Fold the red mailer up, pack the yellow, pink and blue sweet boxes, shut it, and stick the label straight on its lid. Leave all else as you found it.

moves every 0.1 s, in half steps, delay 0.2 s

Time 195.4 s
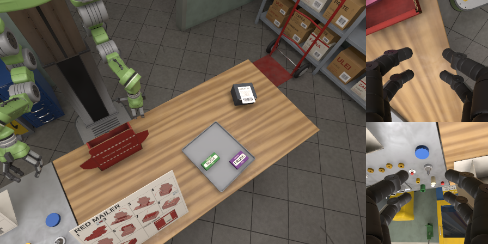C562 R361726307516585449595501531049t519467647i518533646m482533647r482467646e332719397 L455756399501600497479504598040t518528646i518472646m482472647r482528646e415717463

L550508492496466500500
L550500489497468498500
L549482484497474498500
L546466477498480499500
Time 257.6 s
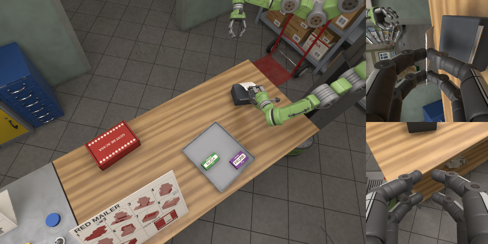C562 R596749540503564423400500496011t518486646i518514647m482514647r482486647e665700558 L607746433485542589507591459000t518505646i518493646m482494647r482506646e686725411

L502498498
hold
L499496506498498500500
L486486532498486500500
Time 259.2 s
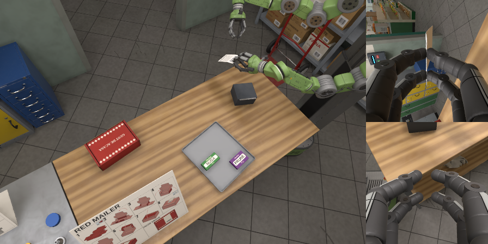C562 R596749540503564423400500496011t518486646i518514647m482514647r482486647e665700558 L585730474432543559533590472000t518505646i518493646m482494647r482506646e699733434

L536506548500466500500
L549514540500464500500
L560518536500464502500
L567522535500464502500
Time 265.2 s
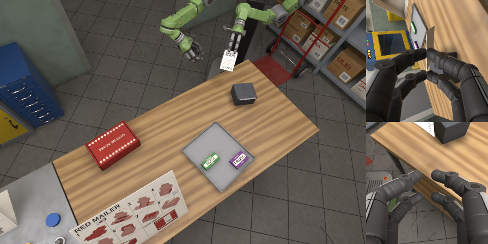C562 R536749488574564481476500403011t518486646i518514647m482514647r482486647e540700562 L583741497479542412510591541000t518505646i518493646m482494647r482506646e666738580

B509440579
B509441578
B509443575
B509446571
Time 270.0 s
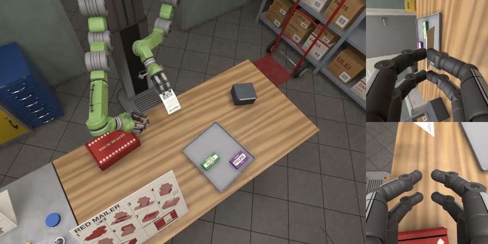C562 R462749380563564543556500417011t518486646i518514647m482514647r482486647e413700431 L487741420552543426476590535000t518505646i518494646m482494647r482506646e480738538

B497440509
B497441509
B497442509
B497444508
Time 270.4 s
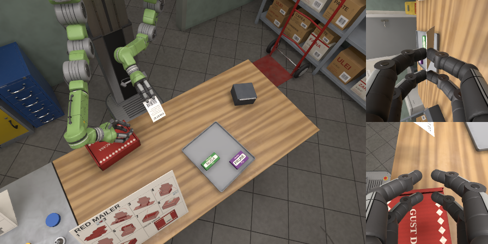C562 R444750367562564545559500419011t518486646i518514647m482514647r482486647e393700416 L468741408554543427475590535000t518505646i518494646m482494647r482506646e457738526

B497446507
B497449507
B497452507
B497454507
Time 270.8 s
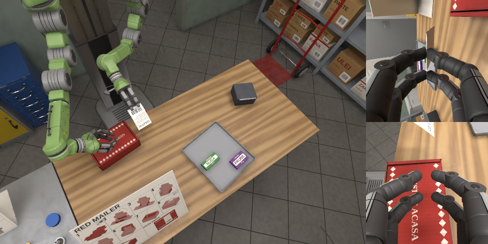C562 R427749354561564547561500420011t518486646i518514647m482514647r482486647e375700402 L450741396556543429474590534000t518505646i518494646m482494647r482506646e437738513

B497456507
B497459506
B498462505
B498465505
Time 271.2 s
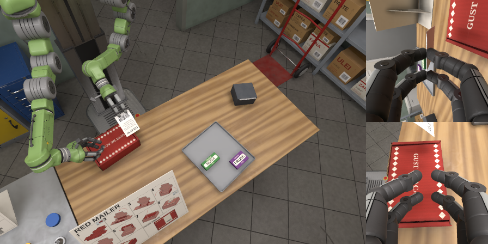C562 R414749344560564548562500422011t518486646i518514647m482514647r482486647e361700391 L436741387557543430474590533000t518505646i518494646m482494647r482506646e420739503

B498468505
B498472504
B499475503
B499479503
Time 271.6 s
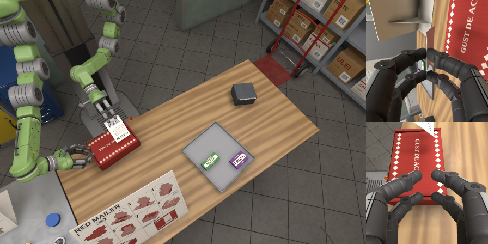C562 R403749335559564549564500423011t518486646i518514647m482514647r482486647e348700380 L425741378558543431473590533000t518505646i518494646m482494647r482506646e404739493

B499482503
B499486502
B499490502
B500494501
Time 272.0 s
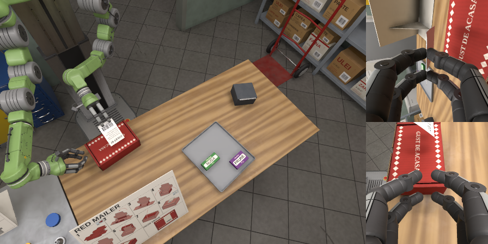C562 R399749331559564549564500423011t518486646i518514647m482514647r482486647e343700376 L420741374559543431473590533000t518505646i518494646m482494647r482506646e399739490

B500497500
hold
hold
hold
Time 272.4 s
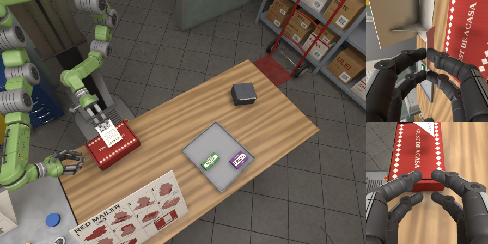C562 R397749330559564549564500423011t518486646i518514647m482514647r482486647e341700374 L418741373559543431473590533000t518505646i518494646m482494647r482506646e397739488

hold
L497518497
L496538490
L495544488
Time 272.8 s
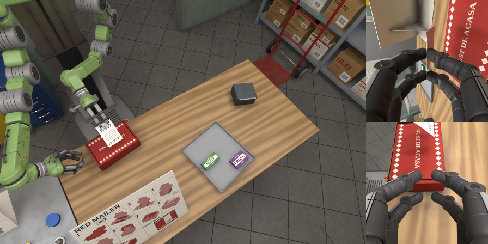C562 R397749330559564549564500423011t518486646i518514647m482514647r482486647e341700374 L418742373559543431473590533000t518505646i518494646m482494647r482506646e396739488

R507498508 L496544490
R534504526 L496542493
R562512547 L498536494
R574516557 L500526500
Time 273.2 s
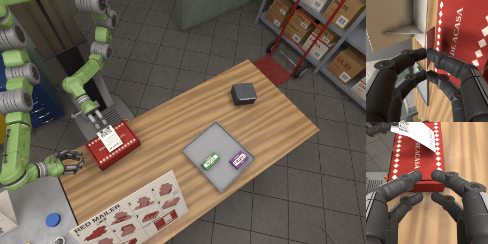C562 R398750331559564549564500423011t518486646i518514647m482514647r482486647e341700374 L417751370559543431473590533000t518505646i518494646m482494647r482506646e396740487

R576514559 L501522504
R572516554 L498520507505502506500
R562518549 L494520508513502512500
R552520544 L494520508519500515500
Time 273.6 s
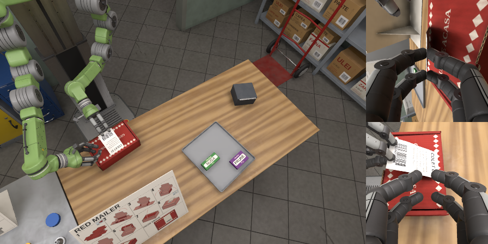C562 R414753342558564549564500423011t518486646i518514647m482514647r482486647e347705382 L417758369559543431472590533000t518505646i518494646m482494647r482506646e396742487

R544522538 L494520508518500514500
R540524537 L495512504511500509500
R536524535
R523522523
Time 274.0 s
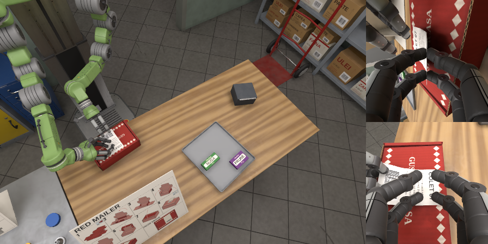C562 R425758351558564549564500423011t518486646i518514647m482514647r482486647e351710387 L415762371553556437464583544000t518505646i518494646m482494647r482506646e396740485

R506522510
R500520503
R498518501
R497516503
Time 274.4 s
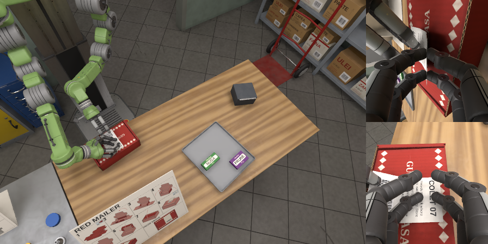C562 R430763355559564549564500423011t518486646i518514647m482513647r482486647e353713390 L415763370553557438463582544000t518505646i518494646m482494647r482506646e396740484

R498516504
R505514509m500503501r500501500 L500500503
R510512515r500502500
R508498512 L500498503
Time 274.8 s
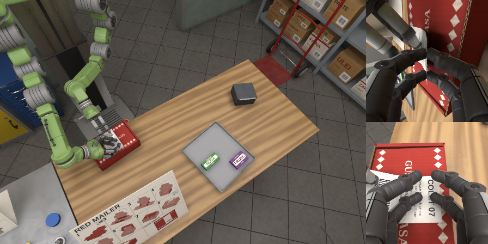C562 R430764355559564549564499423011t518486646i518514647m482512646r482485646e354714389 L415763371553557438463582544000t518505646i518494646m482494647r482506646e396740484

R500480506t500497500i500503500m500508502r500498500
R487472498502498499500t500491500i500509500m500515502r500490500
R471474488t500488500i500512500m500513500r500488500
R456484480502500496500t500491500m500508499
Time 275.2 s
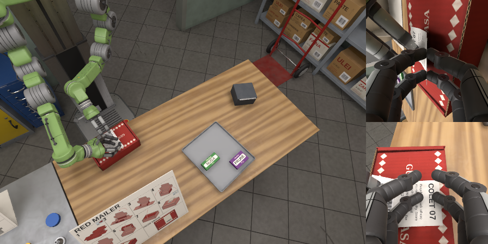C562 R431762355559564549564500424015t518484646i518515647m482516647r482486646e354713390 L415763371553558438463582544000t518505646i518494646m482494647r482506645e396740484

R448492477503500495500m500502499 L498498501501500502500
R444498475506500495500 L500500500512500511500
R444498472505500496500r500499500 L503500500523500520500
R447498472505500496500 L503498500527500524500
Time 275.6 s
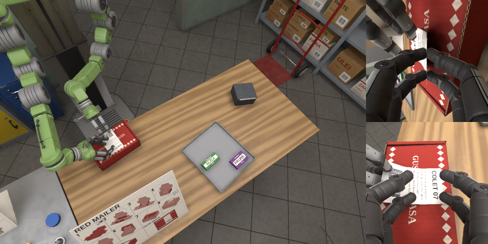C562 R421759351560561551565500424036t518474647i518526647m482526646r482475646e350711388 L415763371552559439462581546000t518505646i518494646m482494647r482506645e396740484

R450500477505500496500 L501500502530500525500
R466512485 L500500503530500525500
R482520495 L501498502530500525500
R494514502 L503500500530500525500
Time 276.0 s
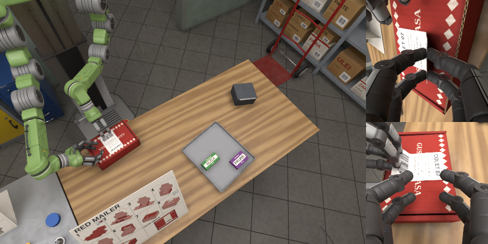C562 R410759345563558553564500423036t518474647i518526647m482526646r482474647e345710384 L415764371540578453450562560000t518505646i518493646m482494647r482506646e397734476

L504504499528500526500
R500500503 L504508499528498526500
L504510499530498525500
L506512498531500526500
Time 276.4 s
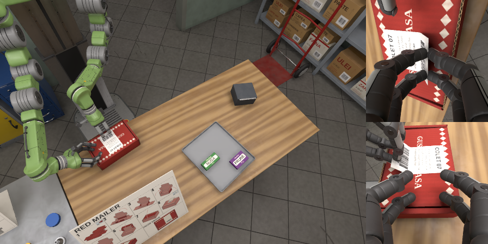C562 R408762344562558553564500423036t518474647i518526647m482526646r482474647e344711383 L415764371525592471441538571000t518506646i518494646m482494646r482507646e399726465

R501500502 L506516498531500526500t500489495i500514493r500484492
R501508502 L504520499531500526500
R501518502 L503524500530500525500t500485493i500515493
R501522502 L501530502520500517500
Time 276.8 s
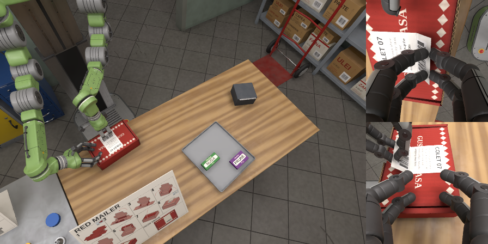C562 R408762344562558553564500423036t518474647i518526647m482526646r482474647e344711383 L416763370508599491436512576000t518508648i518494645m482494646r482509647e404716453

R501524502500500500500 L500536506i500514494m500516493r500481491
R498524504 Lt500487494i500509497m500510496r500485493
Rm500503502 Lt500495496i500499500m500499500r500493496
Rm500503502e498558507 Lt500500497i500492502m500492502r500499498
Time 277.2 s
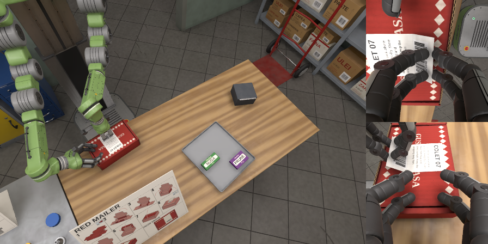C562 R409764344563557552564498423036t518474647i518526647m482524645r482474646e344712382 L416764370499600500436499577001t518513649i518495644m482495645r482514649e407709445

R497522503503498503500m500504503 Lt500500497i500490503m500490503r500499498
Rm500505503 Lt500498497i500488505m500488504r500497497
Rm500506503r500501501 Lt500496497i500487505m500487505r500495497
R495524507 Lt500499499i500495502m500495502
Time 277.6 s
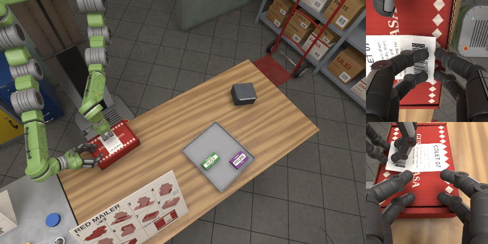C562 R409764344564557552564498424036t518474647i518526647m482523645r482473646e344712382 L416767371499600502436498577009t519516648i518491645m482491645r482517648e407710445

Rm500507503 Lt500502500i500493501m500494501r500502500
Rm500508503 L500506500t500503501i500494501m500494501
Rm500508503 L497506503t500504501i500492501m500492501r500504501
L495506504i500492501m500492501r500503500
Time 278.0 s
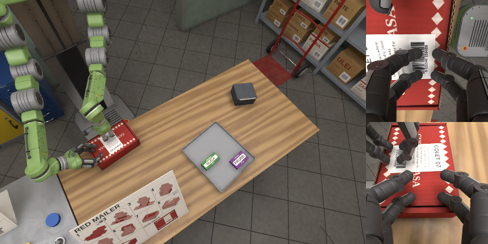C562 R409764344564557552564498423036t518474647i518526647m482524646r482474647e344712382 L416767371498600502436497577013t519515646i518485646m482485646r482514646e407710445

Rm500509503 L495506504t500503500i500492501m500492501r500503500
L495506504t500503500i500492501m500492501r500504500
Rm500510503 L495506504t500503500m500493501
L495506504t500504500i500493500m500492500r500504500
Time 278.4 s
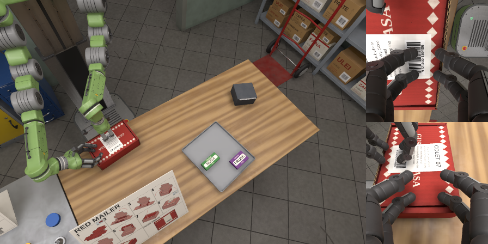C562 R409764344564557552564498423036t518474647i518526647m482524646r482474647e344712382 L415767372498600502436497577023t519519647i518479647m482479646r482518646e407711446

Rm500511503 L495506504t500503500i500494500r500503500
L495506504t500504500i500494500m500493500r500504500
Rr500499500 L495506504
Rm500512503 Lm500497501
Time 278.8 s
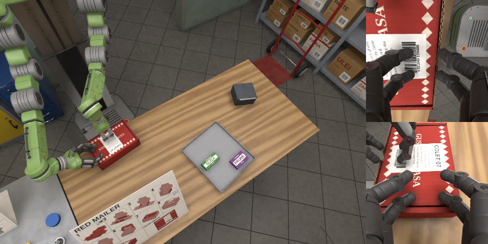C562 R409764344564557552564498424036t518474647i518526647m482524646r482475647e344712382 L413767373498600502436497577035t519523647i518472646m482472646r482523646e406711448

L500504500i500500501m500499501
L500498497i500501501m500500501
Rm500513503 L502490496i500503500m500502500
L503482495i500504500m500504500
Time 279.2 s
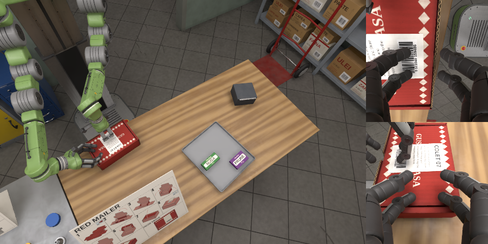C562 R409764344564557552564497424036t518474647i518526647m482524646r482475646e344712382 L413767374498600502436497577039t519525647i518470647m482470647r482525647e406711448

Rm500514503 L505480496i500504499m500504499
Rr500499500 Lm500503500
Rm500515503 Lm500502500
L500502497i500501500
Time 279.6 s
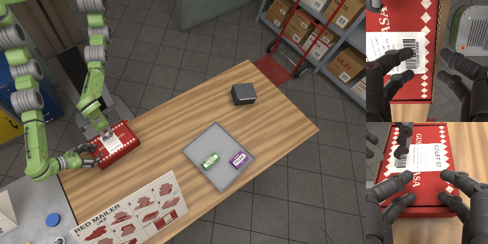C562 R409764344564557552564497424036t518474647i518526647m482524646r482475646e344712382 L414763373498600502436497577035t519525647i518474647m482473647r482525647e406709448

Rm500516503r500498501
L505502496
L518502490499500498500
Rm500517503 L530504482497502497500
L531508484497502497500
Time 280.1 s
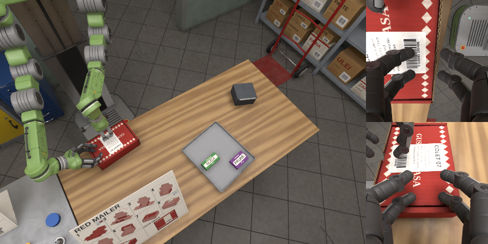C562 R409764344564557552565497424036t518474647i518526647m482525646r482475646e344712382 L415763372499600502436498577034t519525647i518475646m482475647r482525647e406709447

L525516486
Rr500497501 L513520491497500500500
Rm500518503 L508522493
L514516485
